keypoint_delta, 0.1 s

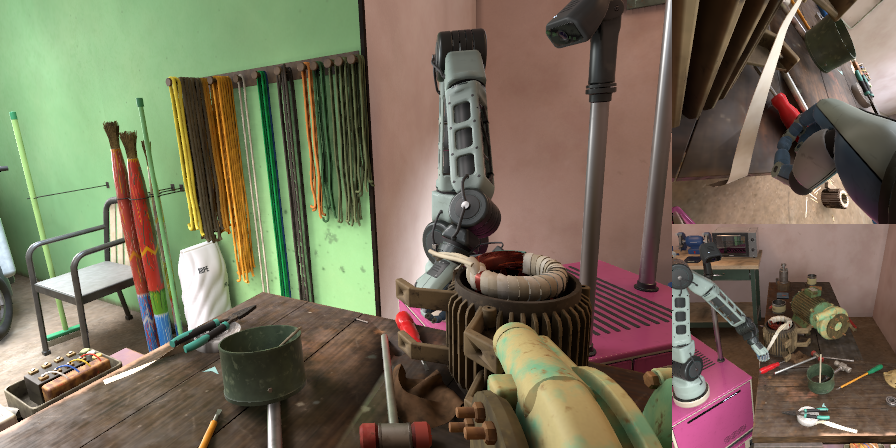R 169 392 759, 5 100 2, -91 5 -40, 0, tips 14 33 90, 16 44 91, 6 37 57, -8 35 51, -18 33 46. Camera 419, -2 24 97, 100 7 0

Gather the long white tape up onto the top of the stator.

R490500494536493519515502502t500487500i498515500m499500505r500500502l500500503
